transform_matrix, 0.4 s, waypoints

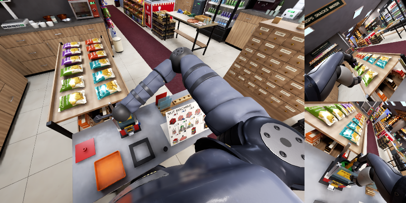R 483 -16 286, 6 0 -100, 99 -11 6, 18, tips 15 30 125, 24 64 126, 6 64 126, -10 41 65, -22 39 59. L 460 370 561, 52 -25 -82, -74 35 -57, 35, tips 15 -22 124, 24 -71 125, 7 -71 125, -10 -40 66, -22 -39 59. Base. Head -27 52. Camera 118 -33 824, 55 -28 -79, -45 -89 0
right matrix: 0.113 0.991 0.065 0.483 0.994 -0.114 0.003 -0.016 0.011 0.064 -0.998 0.286; gripper: 0.018; thumb: 0.015 0.030 0.125; index: 0.024 0.064 0.126; middle: 0.006 0.064 0.126; ring: -0.010 0.041 0.065; little: -0.022 0.039 0.059
left matrix: -0.427 -0.743 0.515 0.460 -0.904 0.350 -0.246 0.370 0.002 -0.571 -0.821 0.561; gripper: 0.035; thumb: 0.015 -0.022 0.124; index: 0.024 -0.071 0.125; middle: 0.007 -0.071 0.125; ring: -0.010 -0.040 0.066; little: -0.022 -0.039 0.059
base: 0.000 0.000 0.000
head: -0.465 0.909

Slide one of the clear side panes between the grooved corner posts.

right matrix: 0.109 0.992 0.067 0.491 0.994 -0.109 0.003 -0.058 0.010 0.066 -0.998 0.334; gripper: 0.019; thumb: 0.015 0.031 0.125; little: -0.021 0.039 0.059
left matrix: -0.427 -0.743 0.515 0.460 -0.904 0.350 -0.245 0.370 0.002 -0.571 -0.821 0.561; gripper: 0.034; little: -0.021 -0.039 0.059
